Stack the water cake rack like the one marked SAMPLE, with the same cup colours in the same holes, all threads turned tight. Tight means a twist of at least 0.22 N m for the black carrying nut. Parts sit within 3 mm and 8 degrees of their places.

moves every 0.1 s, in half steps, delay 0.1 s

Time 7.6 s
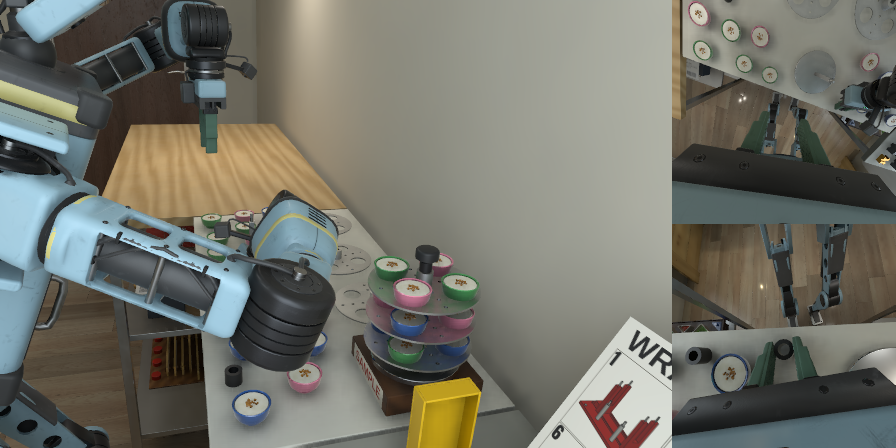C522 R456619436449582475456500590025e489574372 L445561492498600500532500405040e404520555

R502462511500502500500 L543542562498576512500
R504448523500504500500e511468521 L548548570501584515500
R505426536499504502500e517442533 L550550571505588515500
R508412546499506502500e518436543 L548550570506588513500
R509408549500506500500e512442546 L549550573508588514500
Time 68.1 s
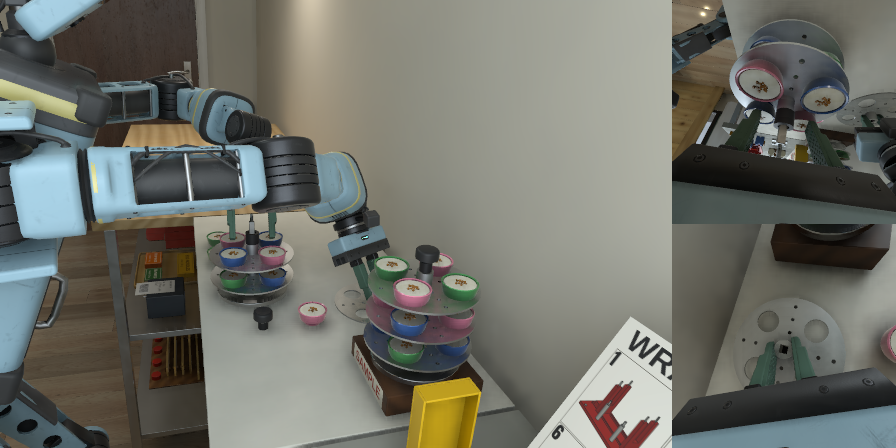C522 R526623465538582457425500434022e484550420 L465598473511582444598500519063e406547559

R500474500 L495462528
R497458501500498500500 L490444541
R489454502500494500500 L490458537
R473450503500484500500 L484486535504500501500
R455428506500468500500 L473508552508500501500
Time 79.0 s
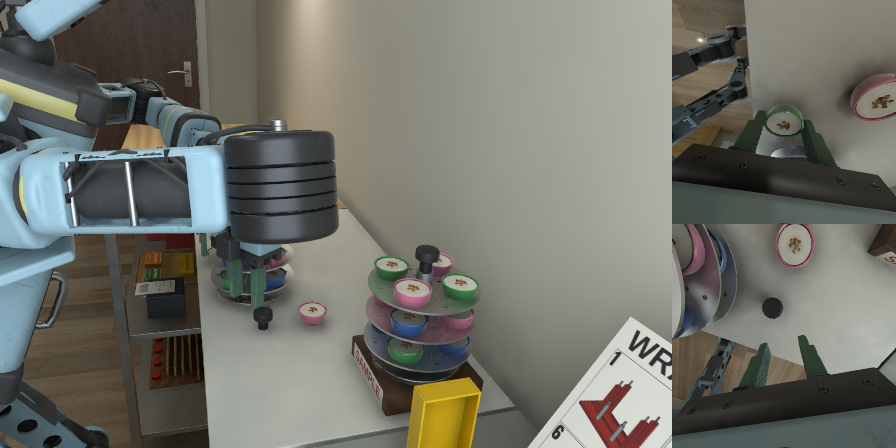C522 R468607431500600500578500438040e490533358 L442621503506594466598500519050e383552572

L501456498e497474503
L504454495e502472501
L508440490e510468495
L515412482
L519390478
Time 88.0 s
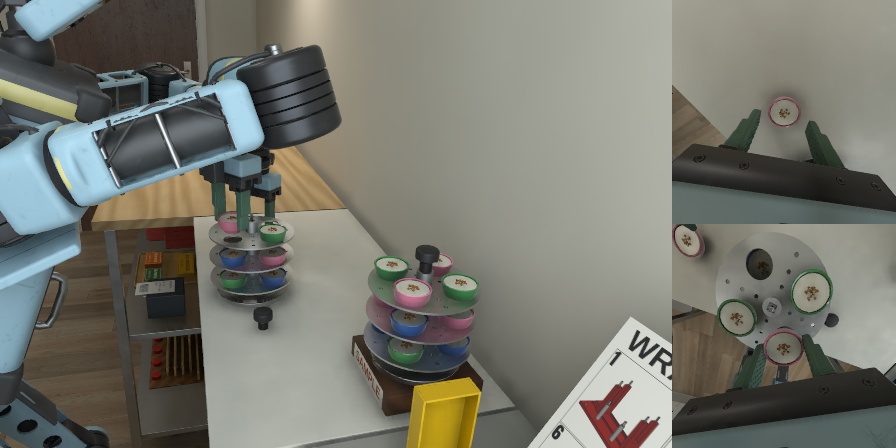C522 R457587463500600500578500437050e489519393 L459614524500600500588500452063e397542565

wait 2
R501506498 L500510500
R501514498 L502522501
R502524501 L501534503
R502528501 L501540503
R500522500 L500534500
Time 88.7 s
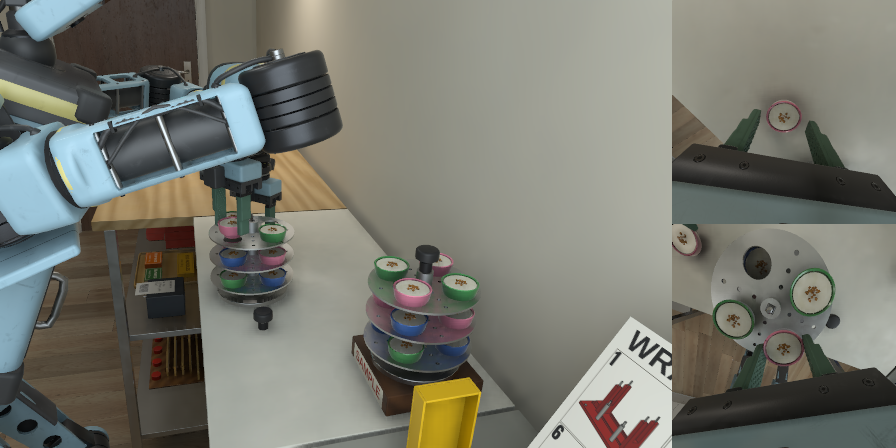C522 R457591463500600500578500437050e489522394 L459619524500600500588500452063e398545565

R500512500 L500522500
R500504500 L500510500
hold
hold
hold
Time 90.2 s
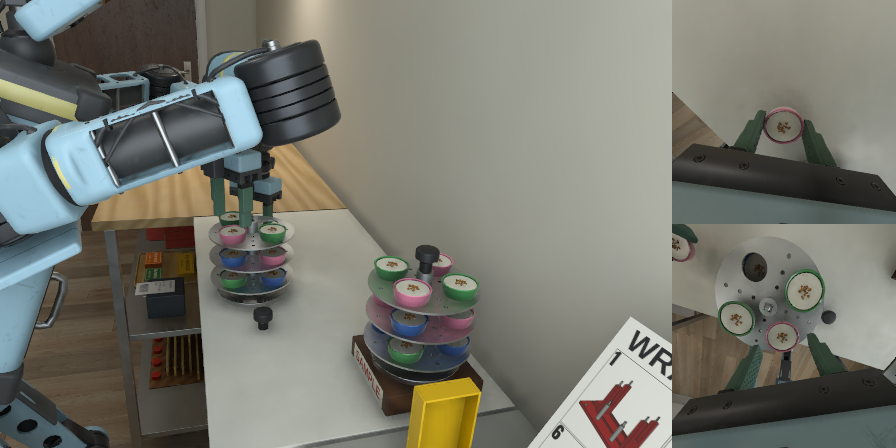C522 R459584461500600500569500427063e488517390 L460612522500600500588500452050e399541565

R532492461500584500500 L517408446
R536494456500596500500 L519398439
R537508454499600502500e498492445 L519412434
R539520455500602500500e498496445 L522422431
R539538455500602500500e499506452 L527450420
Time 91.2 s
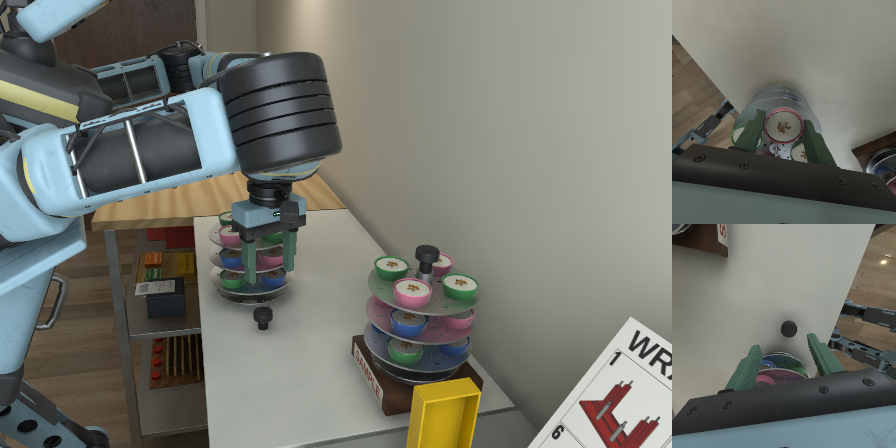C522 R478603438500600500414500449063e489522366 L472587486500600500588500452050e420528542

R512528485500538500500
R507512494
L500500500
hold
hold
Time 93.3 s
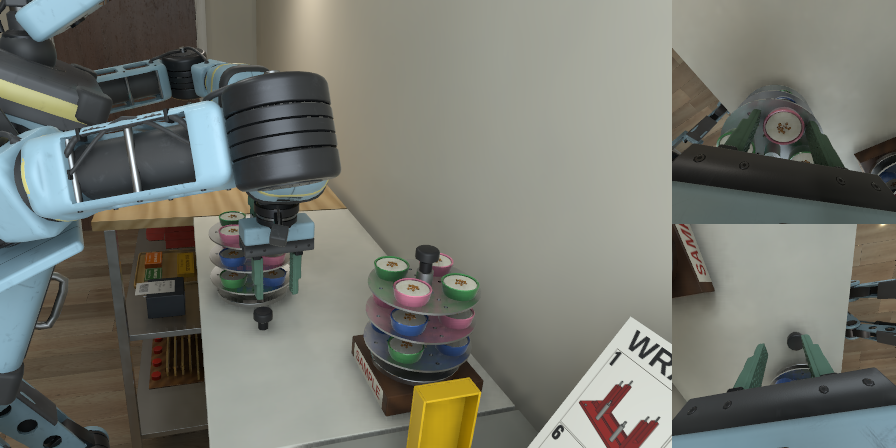C522 R479607437500600500407500463048e489524365 L473593485500600500588500452063e421530542

R473526520500502500500 L502450505
R471528521e506502539 L506466511500498500500
R476520517e502502533 L516488530499492502500
R488508508 L534504556500484500500
R497502503500500500500 L549516579500476500500
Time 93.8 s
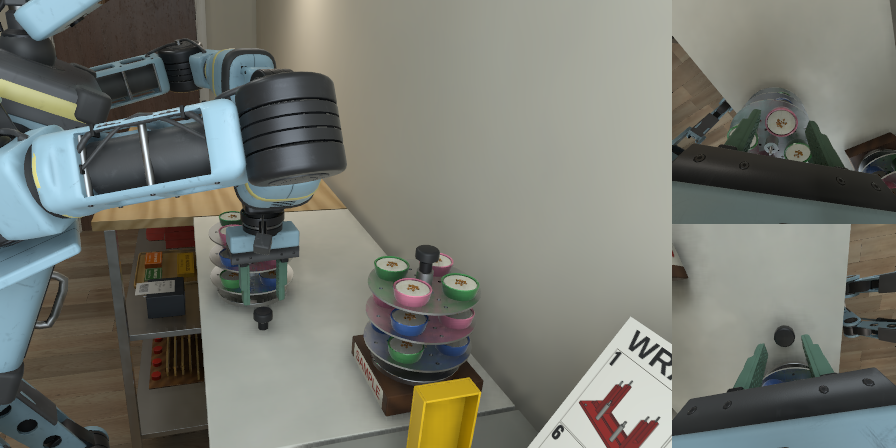C522 R473612441500600500407500464048e491525372 L476586492500600500590500457063e419528543

L556524593500474500500
R500500500 L557528595500474500500e500518506
L556530594500472500500
L550524582501476498500
L537520559501484498500
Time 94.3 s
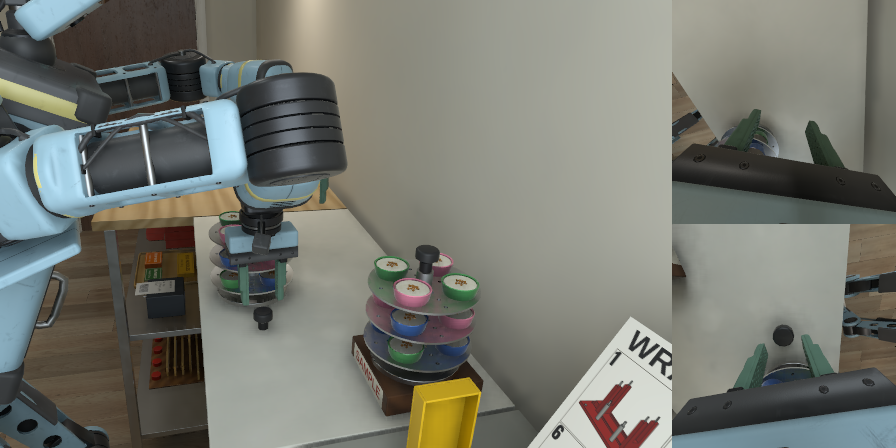C522 R473612441500600500407500464048e491525373 L491593517499600499598501481063e419534545

L521512534503490499500
L508504512
hold
hold
hold
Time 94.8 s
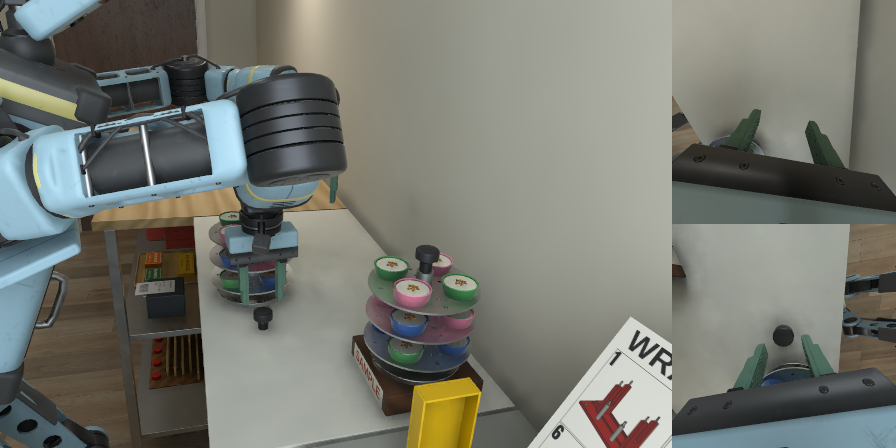C522 R473612441500600500407500464048e491525373 L494594521500600500599500485063e420535544

R500510500
R501522498
R501534498
R501540498
R501536498
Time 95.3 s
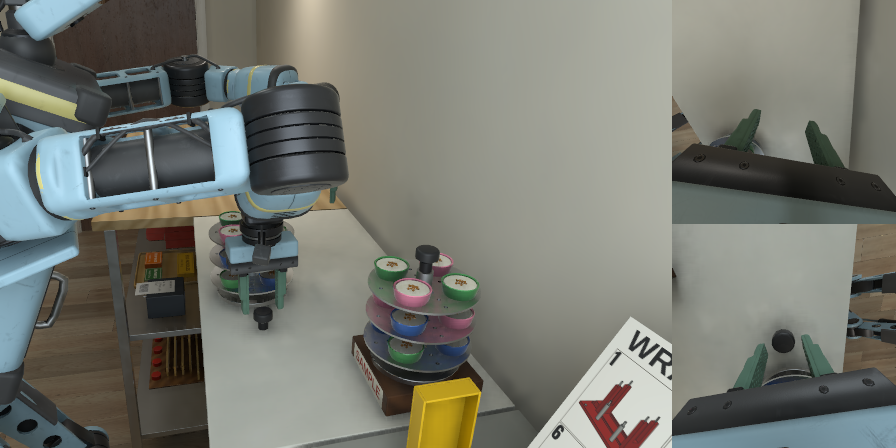C522 R473619441500600500407500464048e492529374 L494594521500600501599500485063e420535544

R500522500
R500510500
hold
hold
hold
R500500500500500500460
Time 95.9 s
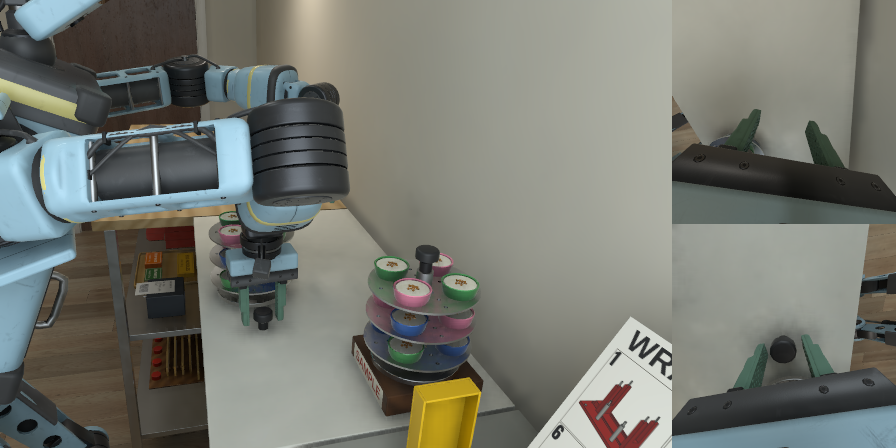C522 R473622440500600500407500464048e492531374 L494594521500600500599500485063e420535544

R500500500500500500460
R500500500500500500460
R500500500500500500490
R500490500500500500490
R500470500500500500490
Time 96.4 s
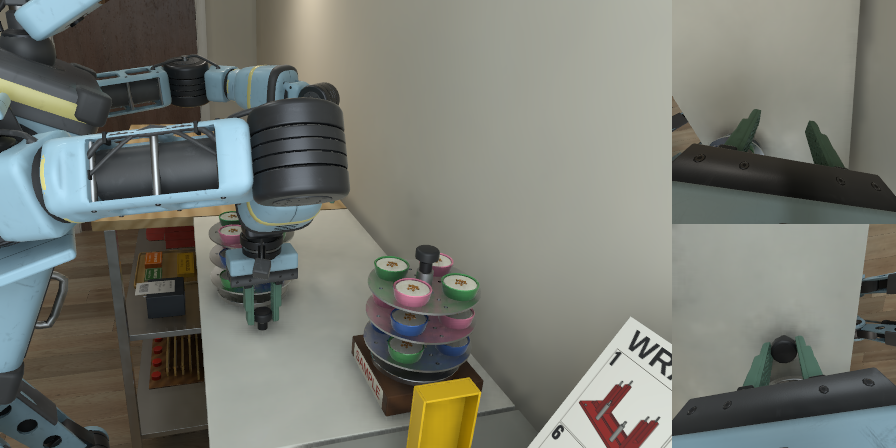C522 R473621440500600500407500464032e492530374 L494594521500600500599500485063e420535544

R502458501500494500500e494470489
R506458500500484500500
R513448501500462500500
R521424502500432500500
R520404514498412499500e487458484
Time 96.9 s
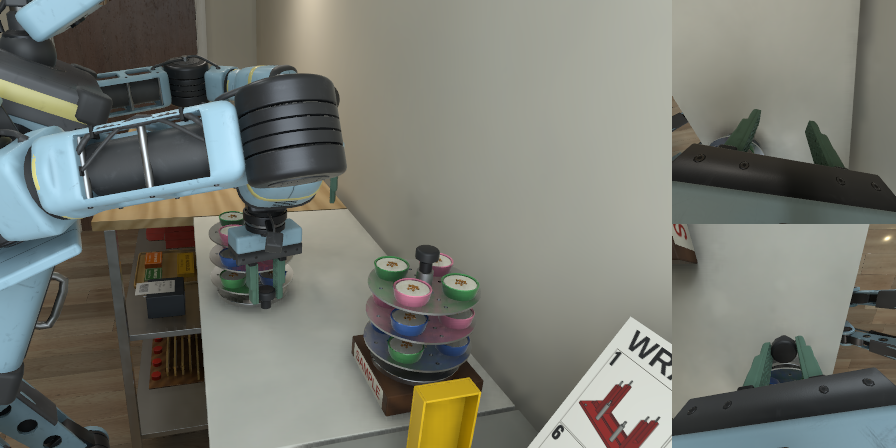C522 R476607441500600500421500439032e490523370 L494594521500600500599500485063e420535544

R512388530498404499500e486456508
R491394552498398499500e490458532 L499500502
R468420571500396500500e494472564
R448444589501398498500e496480588
R435466601501400498500e495494607
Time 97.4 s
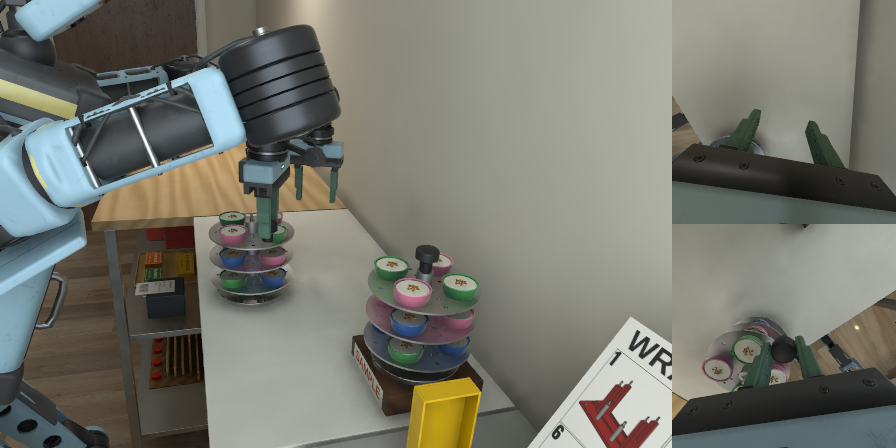C522 R472583456500600500503500400032e487514382 L494594521500600501599500485063e420535544

R437480591500414500500e491500601
R452488567500436500500e491504574
R472492539502462501500e493502540
R490500513502484501500
R499498502
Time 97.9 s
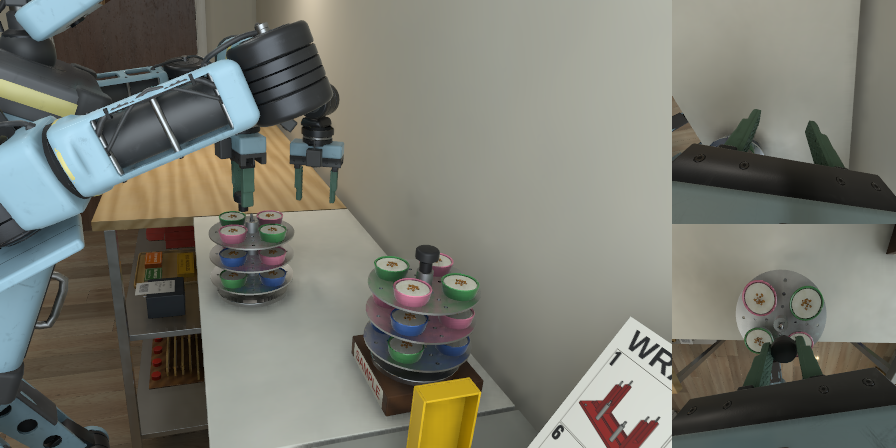C522 R461580472500600500552500414032e485514399 L493594521500600500599500485063e420535544

hold
hold
hold
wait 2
R504502501
R507502505
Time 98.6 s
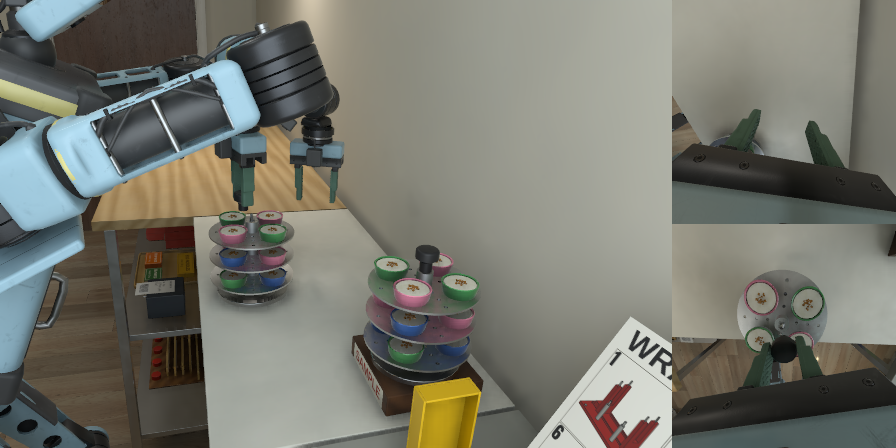C522 R461580472500600500551500414032e486514399 L493594521500600500599500485063e420535544

R510504508
R513504510
R514506508
R510506506
R506508502
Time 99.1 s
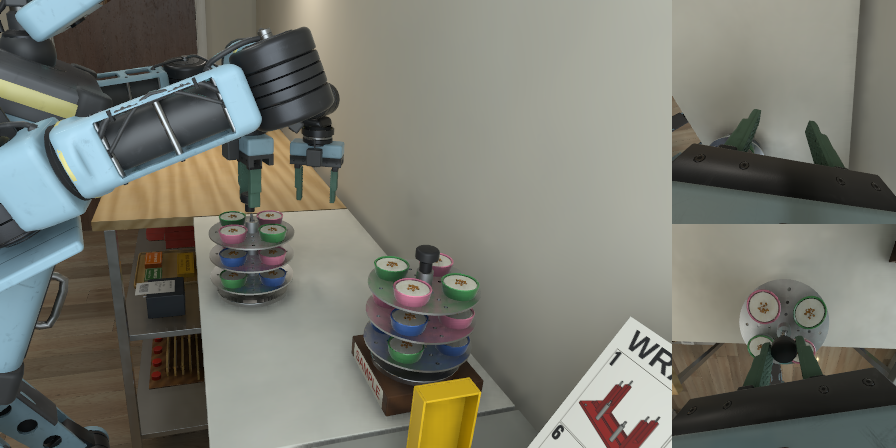C522 R464581474500600500551500414032e486516400 L493594521500600500599500485063e420535544

R502510501
R500510500
R500508500
R500506500
hold
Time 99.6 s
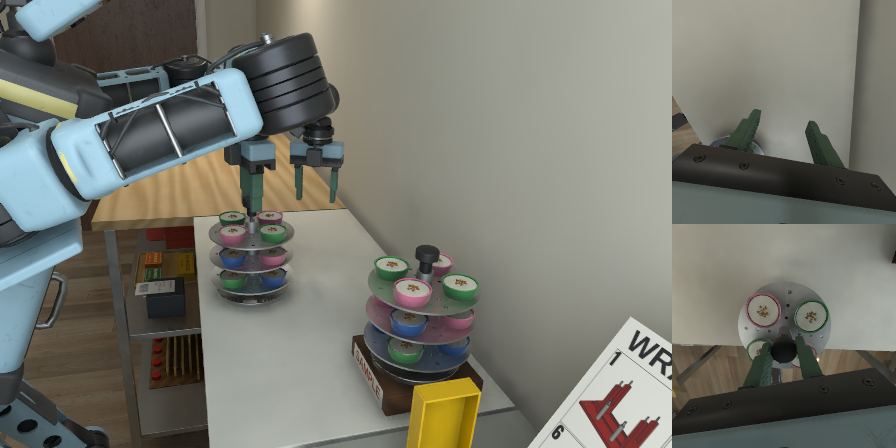C522 R465583474500600500551500414032e486517400 L493594521500600500599500485063e420535544

hold
hold
R500506500
R500512500500508500500
R500510500500546500500e494488504
R500502500500586500500e491478501
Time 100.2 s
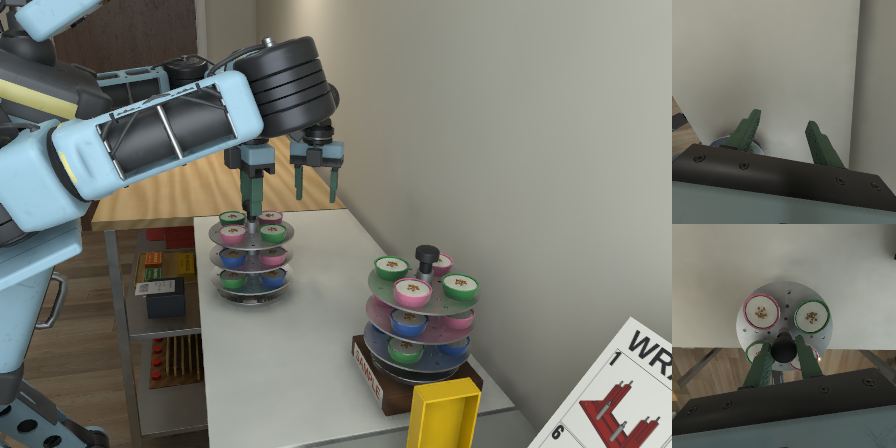C522 R464585474500600500539500408032e486517400 L494594521500600500599500485063e420535544

R500502500499604502500e490478503
R500502500499608502500
R500502500500610500500e489476502
R498502499499610502500e484468502
R498502499499608502500
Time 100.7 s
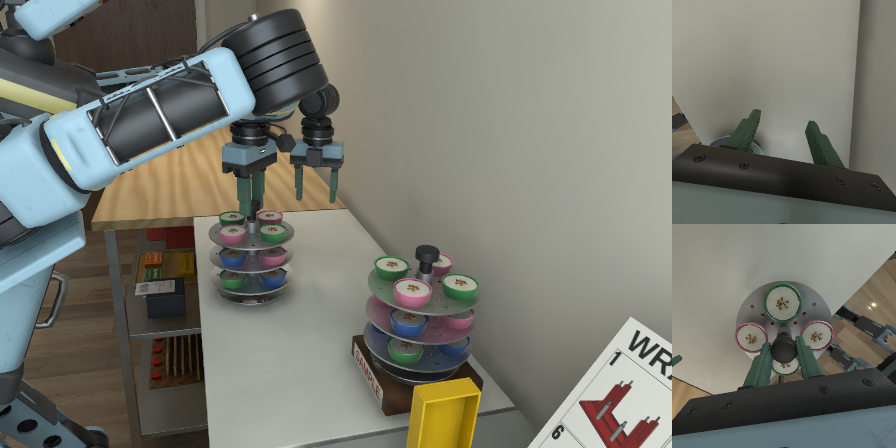C522 R464585474500600500443500418032e483510401 L493595521500600500599500485063e420535544

R498502499499608502500
R498502499499610502500e481470504
R498502499499610502500
R498502499499608502500e478470507
R498502499501608503500
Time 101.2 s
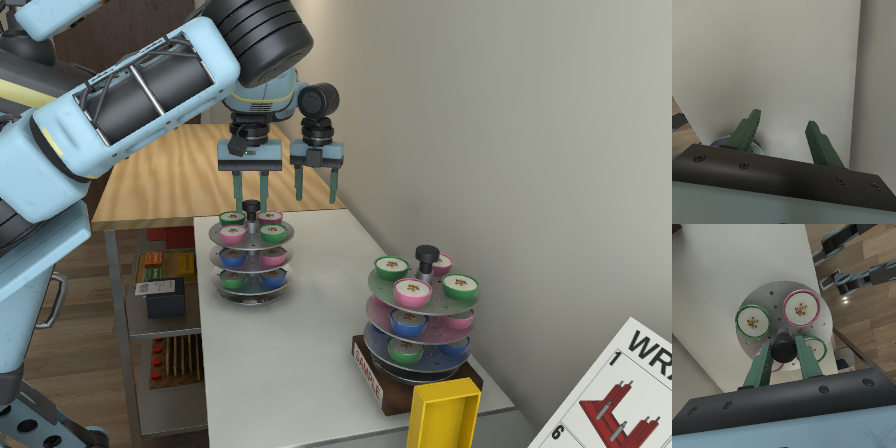C522 R464585473501600500400501506032e477502403 L493594521500600500599500485063e420535544

R497502501501608503500e475468510
R497502501501608503500
R496502500500610504500e470468512
R496502500500608504500
R497502501503606503500
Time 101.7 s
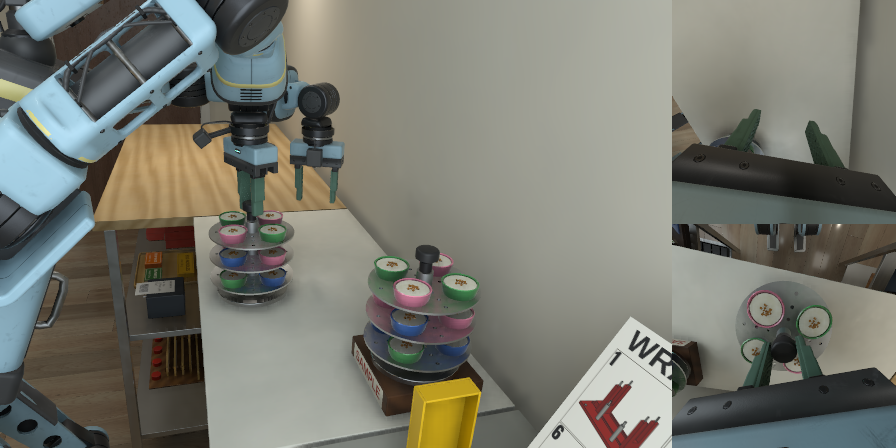C522 R464585473501600499453501588032e469493406 L494595521500600500599500485063e420535544

R497502501503604503500e485486505
R497502503503604503500e500498500
R497502503502604501500e508506497
R497502503502604501500e506506496
R497500503504602501500
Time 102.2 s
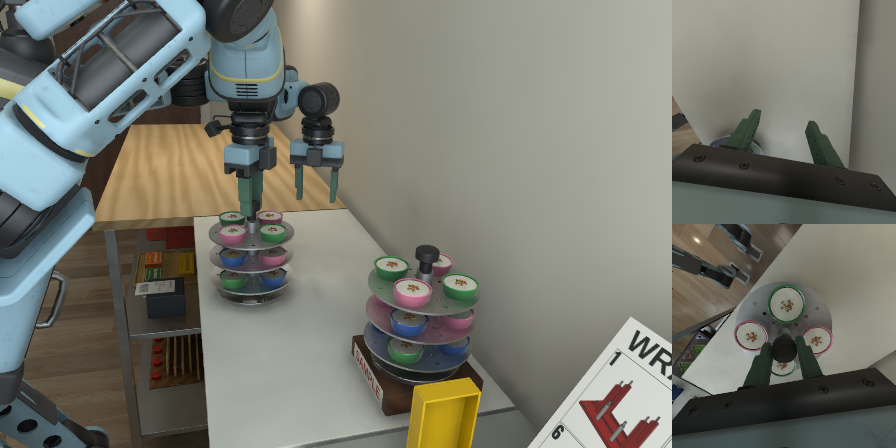C522 R464585473500600499547501588032e468492407 L494595521500600501599500485063e420535544

R497500503504572501500
R497500503502530501500
hold
hold
R500500500500500500500
hold
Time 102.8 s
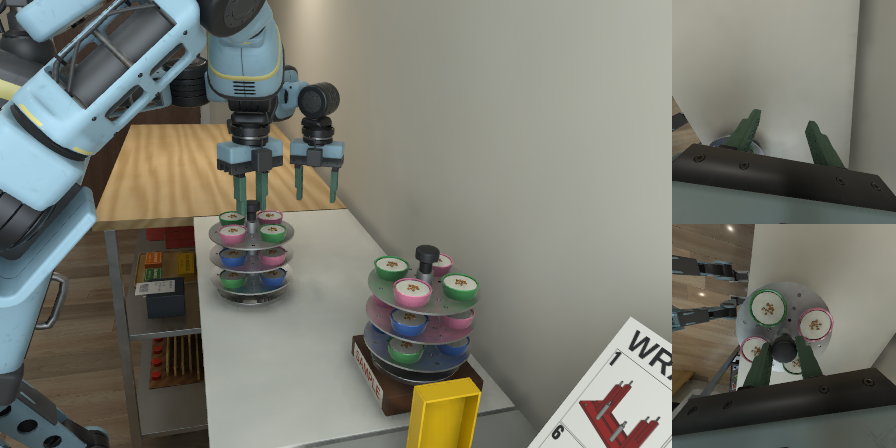C522 R464585473500600499573501568032e466490407 L494594521500600500599500485063e420535544

hold
hold
R499500502500498500512
hold
R500500500500500500500
hold
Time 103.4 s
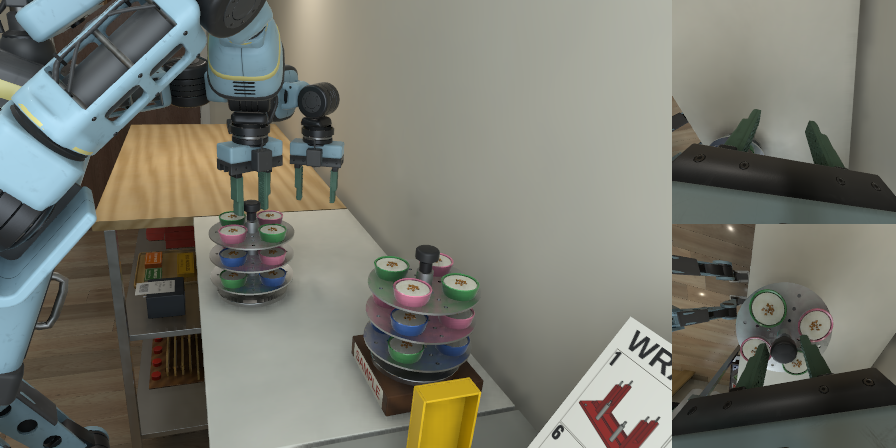C522 R464585474500600499573501569044e466490407 L493594521500600500599500485063e420535544

R500500500500492500500
R497502501502450501500e549544478
R497502501502406501500e581582467
R503502499501388498500
R503500499501384498500
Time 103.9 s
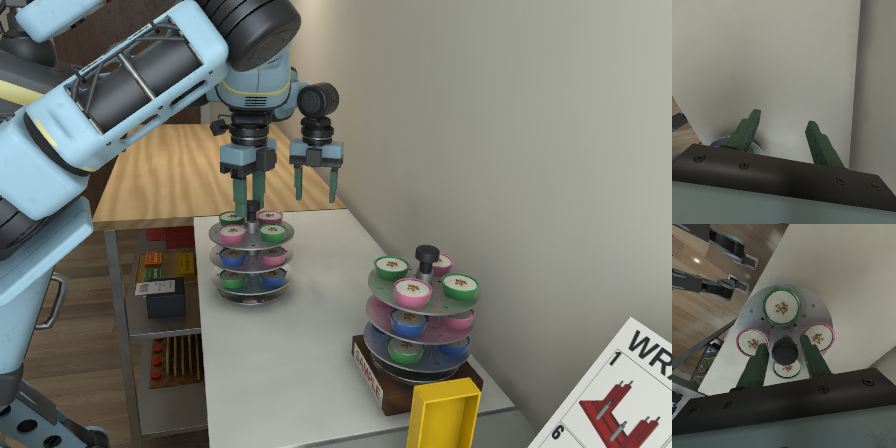C522 R464585474500600500523500597044e478502403 L494594521500600501599500485063e420535544

R498500499501382498500
R500500500501382498500e521534495
R500500500499382497500
R500500500498382499500e515530499
R500502500500382500500e514528497
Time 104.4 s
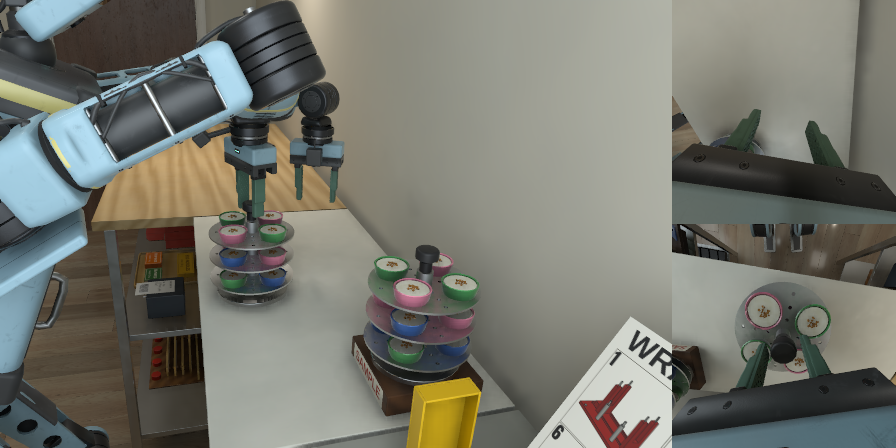C522 R464585474500600500423500564044e484512401 L494594521500600500599500485063e420535544

R500500500500382500500
R500500500501382498500e512526496
R500502500501382498500
R500500500501382498500e508522501
R500500500498382499500
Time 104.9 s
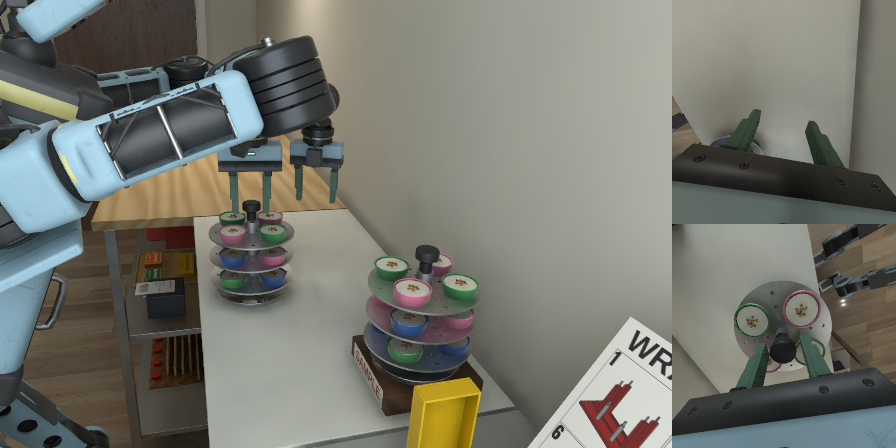C522 R464585474500600500408500460044e487519400 L493594521500600500599500485063e420535544

R500500500500382500500e506520500
R500504500500382500500
R501500498501382498500
R501500498501382498500e505516498
R500500500501382498500
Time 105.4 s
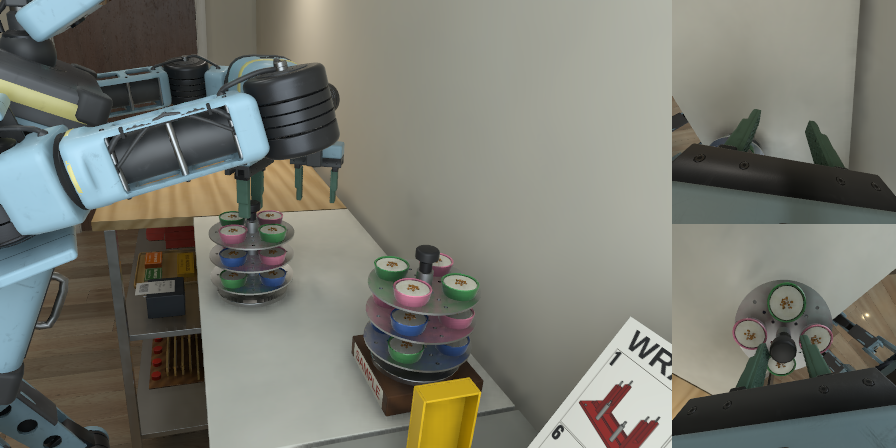C522 R464585473500600500495500400044e489525400 L493594521500600500599500485063e420535544

R500500500501382498500
R500502500500382500500e504516500
R500500500500382500500
R500500500501382498500
R500500500501382498500e503518503
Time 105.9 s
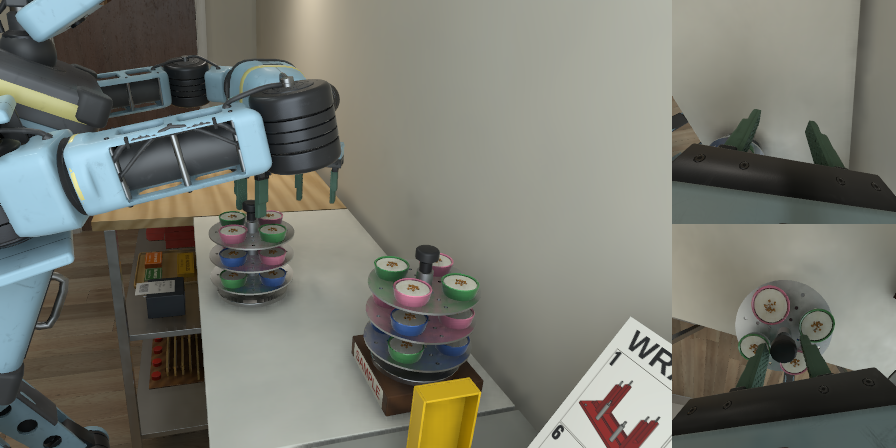C522 R464585473500600500587500451044e490530400 L493594521500600500599500485063e420535544

R500500500500382500500
R500500500500390500500e501510503
R500500500500432500500
R500500500500476500500
R500502500500496500500
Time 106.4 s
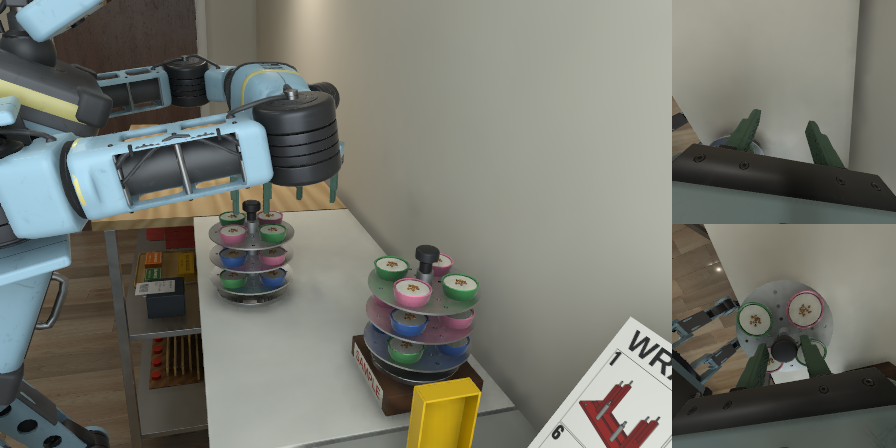C522 R464585473500600500597500523044e490532401 L493594521500600500599500485063e420535544

hold
R500500500500500500460
R500500500500500500460
R500500500500500500461
hold
R498500499500508500500
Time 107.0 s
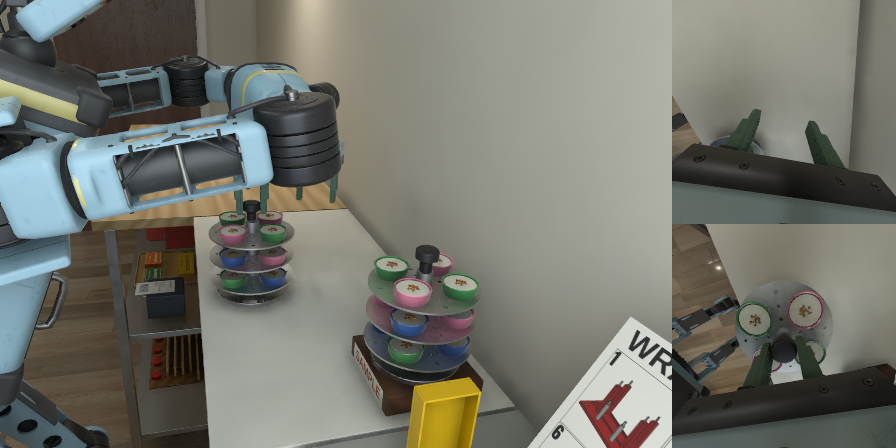C522 R464585474500600500597500523032e490532401 L494594521500600500599500485063e420535544

R498500499500550500500
R497500501500594500500e498488499
R497500501500614500500
R499500502500618500500e496480499
R499500502499618502500
